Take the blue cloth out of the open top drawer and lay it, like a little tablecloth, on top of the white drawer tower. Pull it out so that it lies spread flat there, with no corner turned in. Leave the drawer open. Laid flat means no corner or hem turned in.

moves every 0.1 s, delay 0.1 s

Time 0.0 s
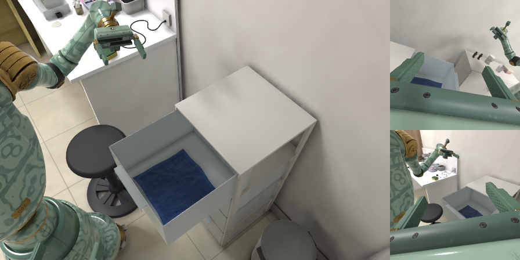C553 R444637289507508599597478495110e376668234 L450645426546514412415479452110e373680447

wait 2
L502500497499501501500
L505501494499502502500
L508503490499503503500e510503499
L510504485498503504500e514506496
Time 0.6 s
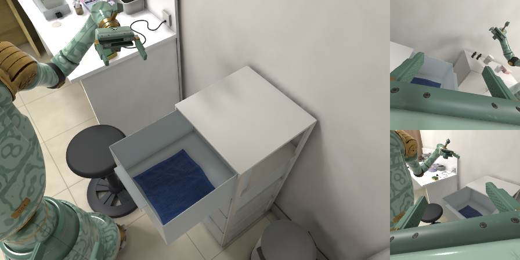C553 R444638289507508599597478495110e377668234 L451645425544514411414477453110e374680447

L513504480497504505500e517506496
L515504476497506506500e521505497
L517504471498507507500e525505496
L518503467499508507500e529504495
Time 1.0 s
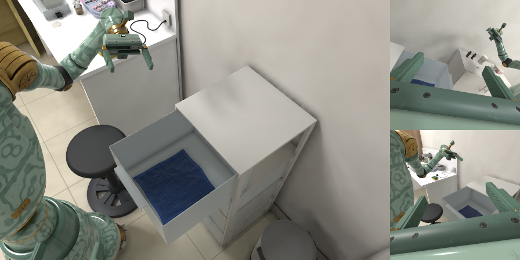C553 R444638289507508599597478495110e377668234 L457647415536514408413468462110e384683445

L518502462500509508500e532503494
L517501458500509509500e534502493
L517500455502509510500e536500493
R499499500 L515499452504509510500e538497492
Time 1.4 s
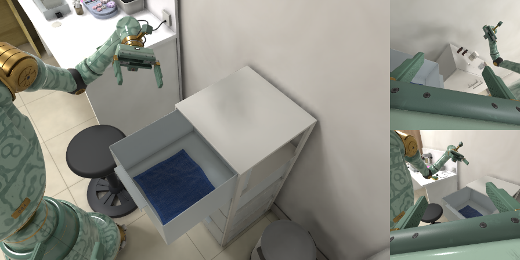C553 R444638289507508599597478495110e377668234 L465648398521517404414457474110e399683442

L513498450506509510500e539494492
L510499449508508509500e540491491
L507499449511507509500e540488491
L505500451513505508500
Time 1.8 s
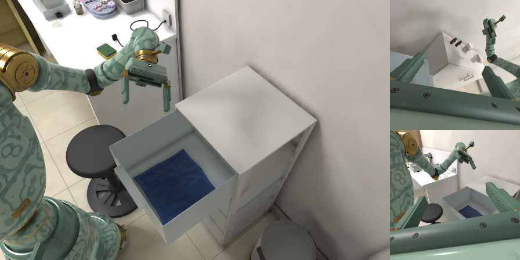C553 R444637289507508599597478495110e376668234 L470648379506527404417447480110e413681439

L503501454514503507500
L502503458515501507500
L502505463517499505500
L502508468518497504500e531472495
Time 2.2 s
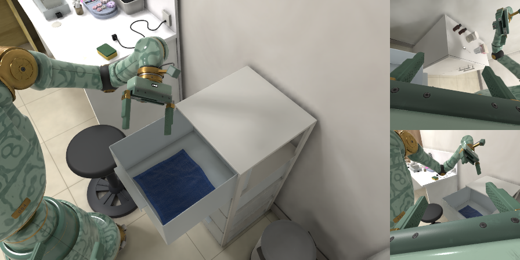C553 R444637289507508599597478495110e376668234 L472649356496550413423443471110e433670435

L503510475519494503500e528469497
L505511482519492501500e524468499
L508513489518490500500e520467500
L511514495517487499500e516467502
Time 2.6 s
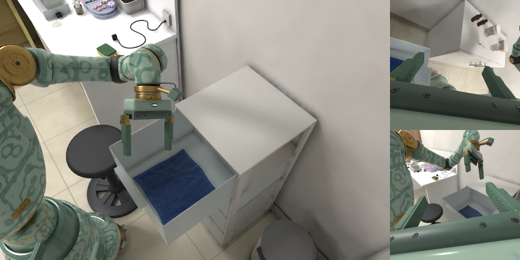C553 R444637289507508599597478495110e376668234 L473654346501572431429452449110e444656434

L513514502517485498500e513468503
L515513508516484497500e510469505
L517512514514484496500e506470506
L518511518512483495500e503472508
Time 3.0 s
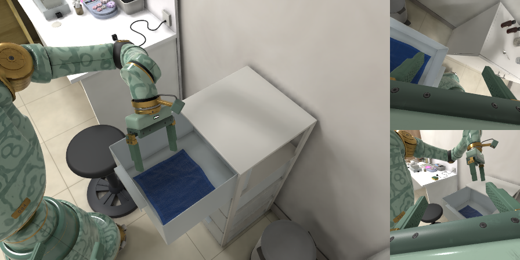C553 R444638289507508599597478495110e376668234 L480661347517586452442470425110e448642436

L518509522511482495500e501474508
L518508525510483495500e499475509
L518506526508483494500e497478509
L516506527507484494500e496482508
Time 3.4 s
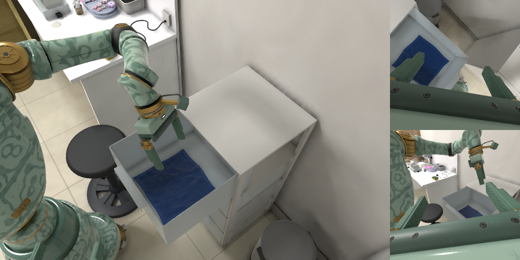C553 R444637289507508599597478495110e376668234 L488665357533590473462486408110e448632440

L514505527506485495500e495484509
L513503526505486495500e495486508
L511502524504487495500e495488507
L509502522503488496500e495490507
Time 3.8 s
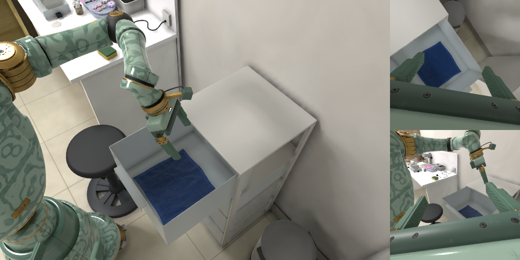C553 R444637289507508599597478495110e376668234 L494667368545589489483496402110e446626443

L508502520502490497500e495492507
L507501517502492497500e496494505
L505501514501494497500e496495504
L502501510501495498500e497496504
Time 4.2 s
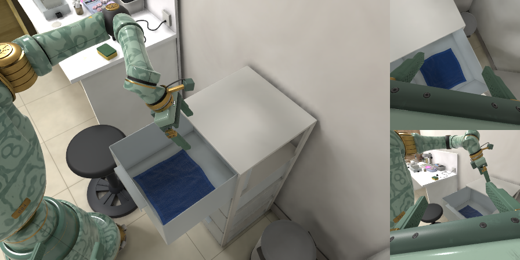C553 R444637289507508599597478495110e376668234 L498668376550587498497499400110e444623445

L501500507
L501499504500498500500
L500499502500499500500
hold
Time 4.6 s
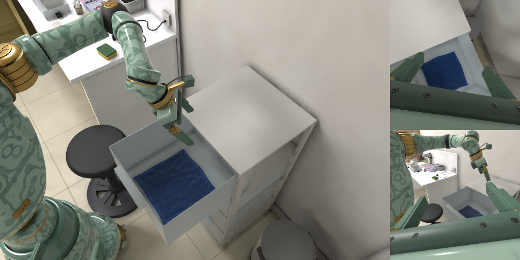C553 R444637289507508599597478495110e377668234 L499668379551586500501500400110e443622446

hold
L500500499
R500501500 L500501499
R500506500e498501495 L500506500e501510500
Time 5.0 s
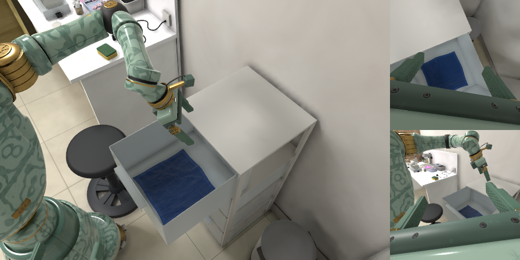C553 R444637289507508599597478495110e377668234 L499668379551586501501500400110e443622446

R500513500e497506490 L500513500e502521500
R501520499e498513489 L500520500e502528500
R501525499e498518490 L500525500e503530500
R500525499e498520491 L500526500e503529500
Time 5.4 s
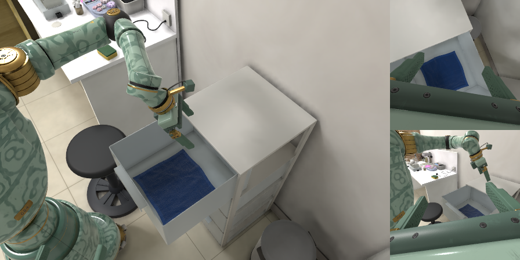C553 R445645289507508599597478495110e375673230 L499675379551586501501500400110e444633446

R499522500e500520493 L500522500e503527500
R499520500e501520494 L499520500e503525500
R500519500e501520494 L499520500e503524500
R500519500e501520494 L500519500e503524500
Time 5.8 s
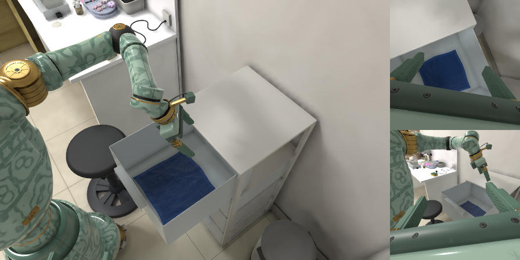C553 R445655289507508599597478495110e375682227 L499685379551586501501500400110e445645446

R499519500e501520494 L500519500e503523500
R499519500e501521494 L499519500e503523500
R499518501e502521494 L499519500e503524500
R499519501e502520493 L500519501e503524500
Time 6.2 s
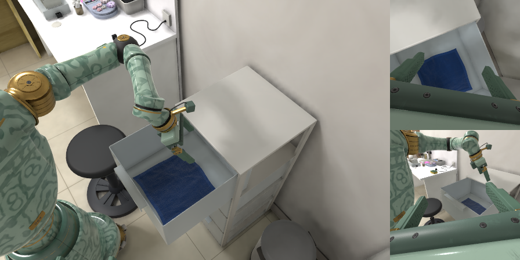C553 R445663289507508599597478494110e376691224 L499694379551586501501500400110e446655446

R499518500e502520493 L500517501e503524500
R498513500e503519493 L499512501e503522500
Re502510494 L498506500e502515500
Le501506500
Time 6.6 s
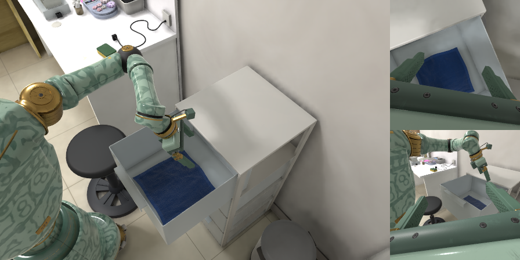C553 R444670289507508599597478495110e377698222 L499700379551586501501500400110e447662447

L499499500
L499500500
hold
L500500500500500500491
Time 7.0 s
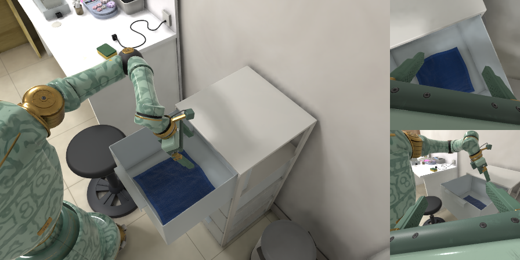C553 R444670289507508599597478495110e377698221 L499700379551586501501500400110e447664447

R499500501 L501505500500501500500
L502513499500502500482
L504525497500504500500
L507535495500505500479
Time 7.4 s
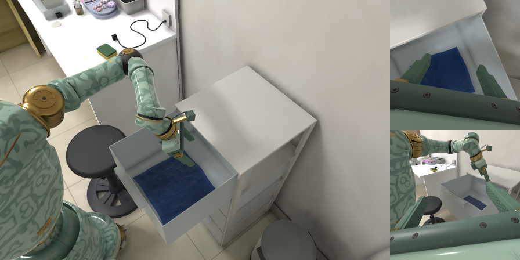C553 R444670289507508599597478495110e377698221 L499703379551586500500500400083e447665447

L509542495500506500500
L509545495500507500482
L509546495500508501500
L508546496500507500500
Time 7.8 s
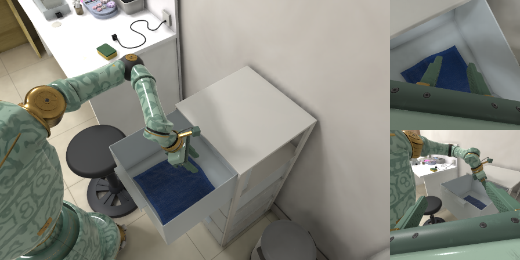C553 R444670289507508599597478495110e377698221 L504723376550586495489500401044e447672445

L508547498500506500500
L507547500500504499500
L506545501500502499500
L505542502500502499500
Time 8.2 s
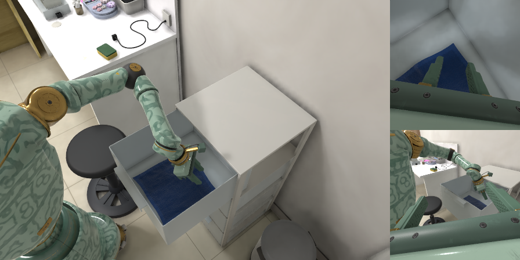C553 R444670289507508599597478495110e377698221 L507743375550586491482500402044e447680442

L504534502500502499500e502509494
L503523502e504501495
L502512500e504499496
L500504500500500499500
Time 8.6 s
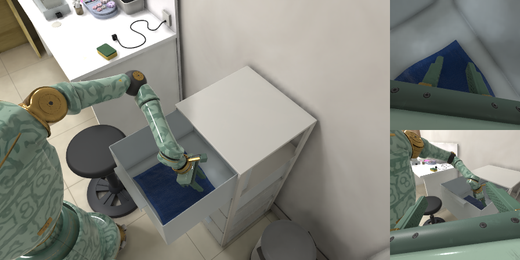C553 R444670289507508599597478495110e377698221 L509756376550586490480500402044e448683440

hold
L500499501
hold
hold
L506505501500500500509
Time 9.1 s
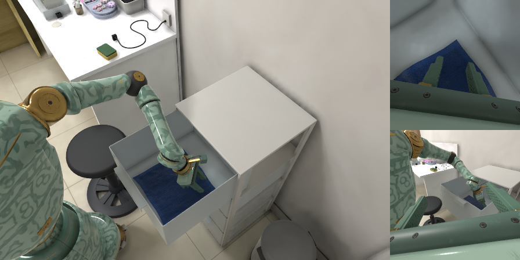C553 R444670289507508599597478495110e377698221 L509757376551586490480500402044e448683440

L512510503500500500519
L514513503
L513513503
L509511502
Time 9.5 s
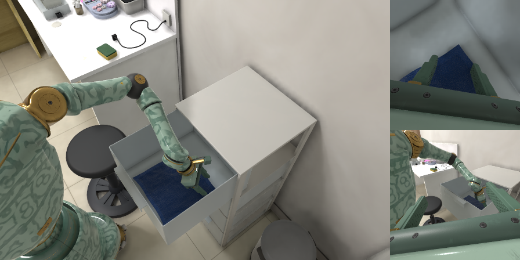C553 R444670289507508599597478495110e377698221 L514762377551586490480500402063e450686437

L504508501
L501507501
L500507500
hold
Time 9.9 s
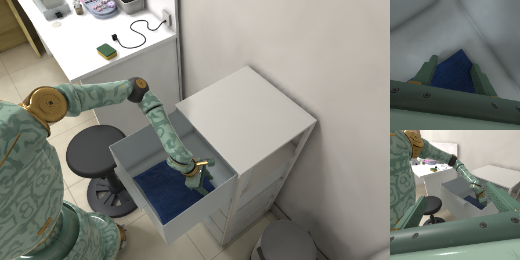C553 R444670289507508599597478495110e377698221 L516766377551586490480500402063e450688436

hold
hold
L499501500500500500490
L498501501500500500490
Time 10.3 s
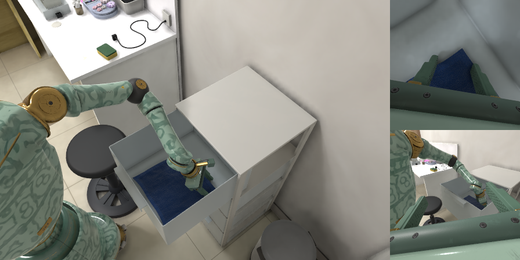C553 R444670289507508599597478495110e377698221 L516766377551585490480500402058e450688436

L498501501500500500490
L498501501501500500490
L498501501501500501490
L497501500500500501490
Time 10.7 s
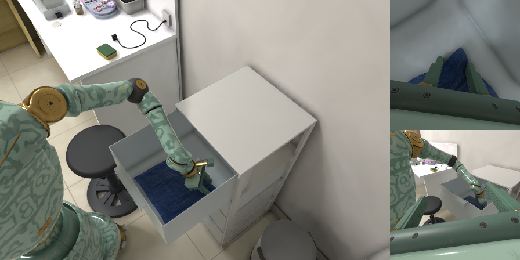C553 R444670289507508599597478495110e377698221 L516766377551585490480500402038e449688436

L497501501500500500490
L498501501500500500490
L498501501500500500490
L498501501501500500490
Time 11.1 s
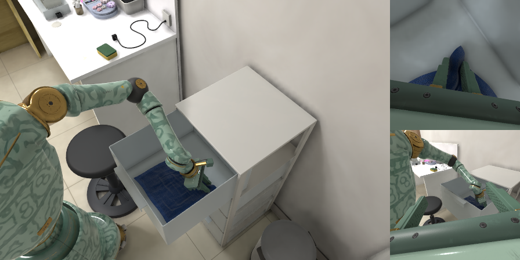C553 R444670289507508599597478495110e377698221 L515766377551585489480500402018e449687436

L497501501501500501491
L497501501500500501493
hold
L498500501
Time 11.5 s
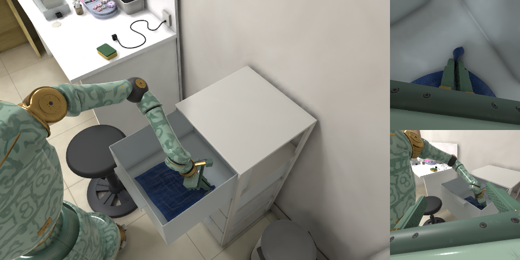C553 R444670289507508599597478495110e377698221 L514766377551585489480500402005e449687437

L497495500
L496489498
L496482497500500500490
L496478496
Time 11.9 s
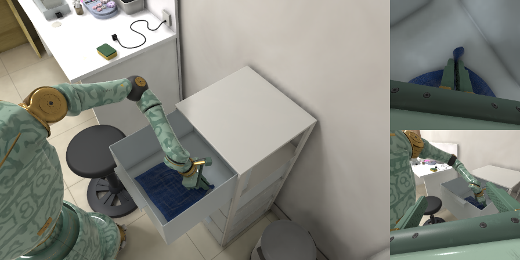C553 R444670289507508599597478495110e377698221 L513762377551586490480500402004e449685438

L497481497
L498487498
L499494499
L499498499
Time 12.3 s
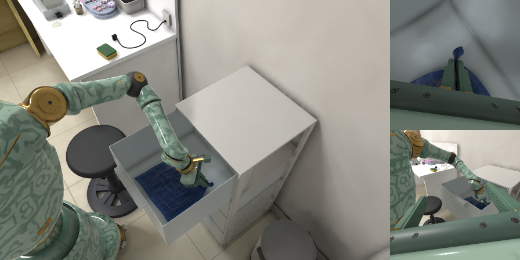C553 R444670289507508599597478495110e377698221 L512756376550586490480500402004e449683439

L499499500
hold
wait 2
L496491498
L493480496
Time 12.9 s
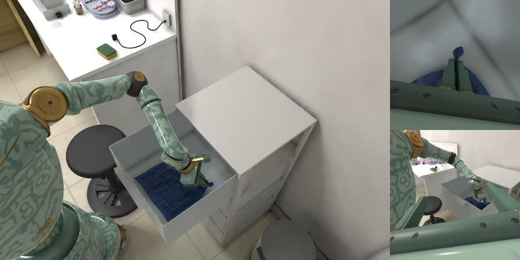C553 R444670289507508599597478495110e377698221 L511755375550586490480500402004e449682440

L490469495
L488461495
L490454496500500499500
L493450497499499498500
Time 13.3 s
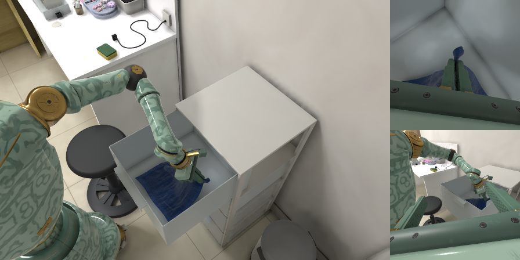C553 R444670289507508599597478495110e377698221 L507741374551585490480500402004e448678442

L496447498499500498500e499478507
L497446499500500498500
L497446499500500498500
L498446498499500497500
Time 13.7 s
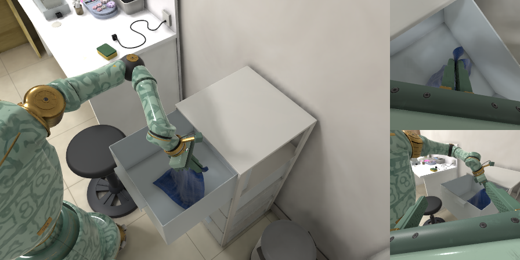C553 R444670289507508599597478495110e377698221 L505716373554583489480500402004e447667446

L499445499499500497500
L501445500499500496500
L503446500499500495500
L505446500499500494500
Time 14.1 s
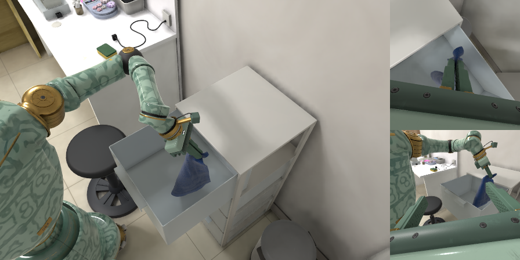C553 R444670289507508599597478495110e377698221 L506695373558580488480500402004e448663446

L506445500499500493500
L506445500499500493500
L507446500498501493500
L508446500498501493500
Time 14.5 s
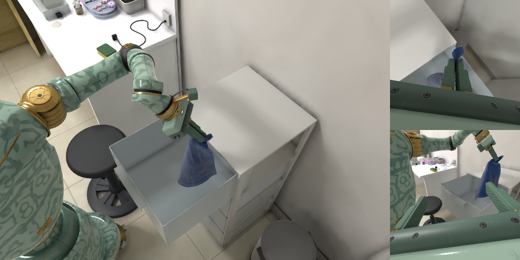C553 R444670289507508599597478495110e377698221 L508671373566574486479500402004e450658445

L510446501498500492500
L513447501499500492500
L519450501499501492500e508484490
L526453501498501492500
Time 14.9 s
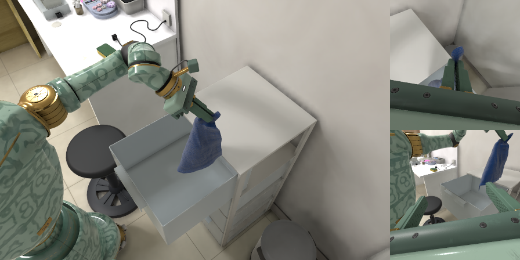C553 R444670289507508599597478495110e377698221 L515646373574565484478500402004e454650439

L535460503498501491500
L542468504498501491500
L546477506498500492500
L547484507499500493500
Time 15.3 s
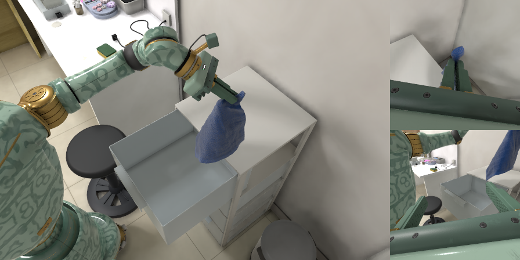C553 R444670289507508599597478495110e377698221 L532631375581556481477500403004e459647433

L545490509499500493500
L543495510499500493500
L541499510499500494500
L541501511499500495500
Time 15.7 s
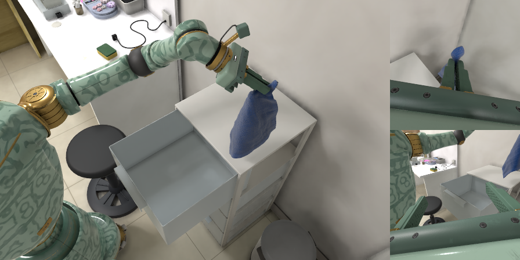C553 R444670289507508599597478495110e377698221 L551628378585549480477500403004e463648426

L541502511499500495500
L541502511499500495500
L540502511499500495500
L538502511499499495500
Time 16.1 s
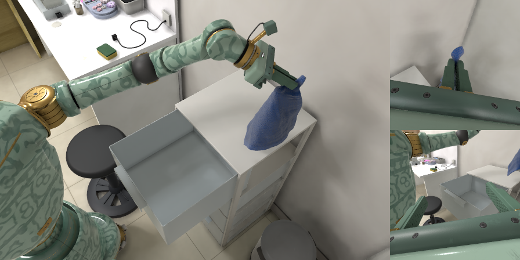C553 R444670289507508599597478495110e377698221 L569629383588543479476500403004e467647417

L530502509499499495500
L521502507
L511501504
hold
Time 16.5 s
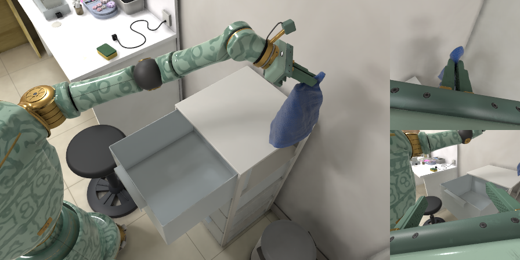C553 R444670289507508599597478495110e377698221 L579629385589540479477500403004e469645411

hold
hold
hold
hold
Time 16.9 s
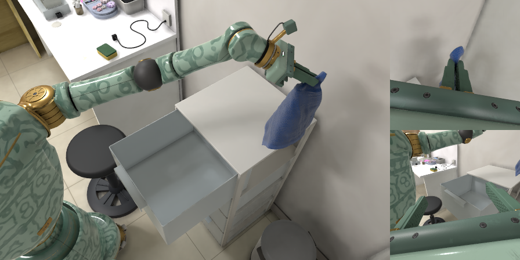C553 R444670289507508599597478495110e377698221 L579629385590539479477500403004e469645410

hold
L498499501
hold
hold
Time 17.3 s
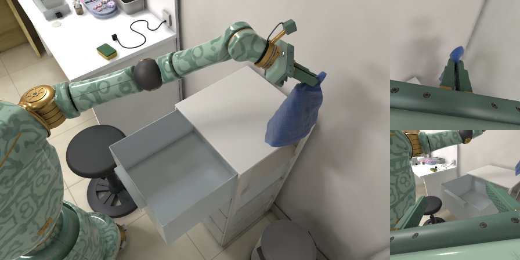C553 R444670289507508599597478495110e377698221 L579629386590539479477500403004e469645410

hold
hold
hold
hold
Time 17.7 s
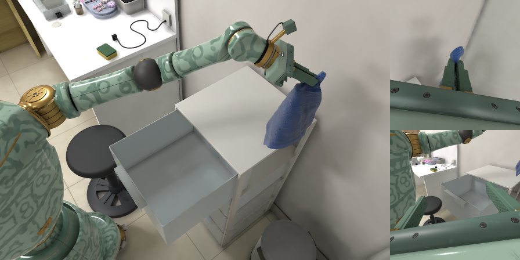C553 R444670289507508599597478495110e377698221 L579629386590539479477500403004e469645410

hold
hold
hold
hold
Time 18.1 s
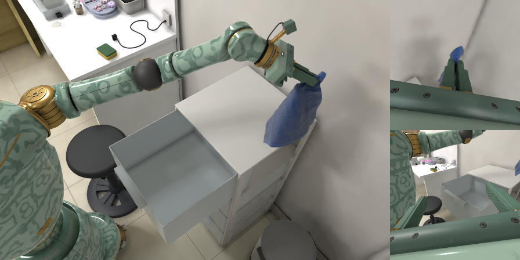C553 R444670289507508599597478495110e377698221 L579629386590539479477500403004e469645410

hold
hold
hold
hold
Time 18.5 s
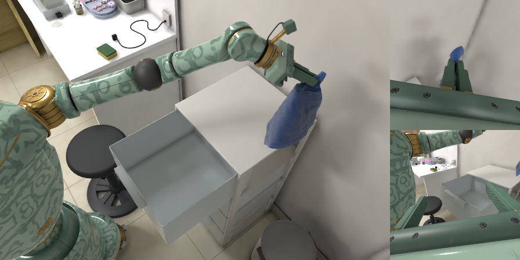C553 R444670289507508599597478495110e377698221 L579629386590539479477500403004e469645410

hold
hold
hold
hold
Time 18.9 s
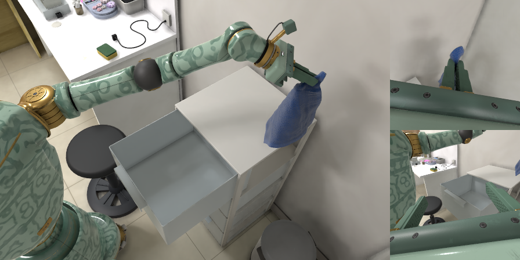C553 R444670289507508599597478495110e377698221 L579629386590539479477500403004e469645410

hold
hold
hold
hold
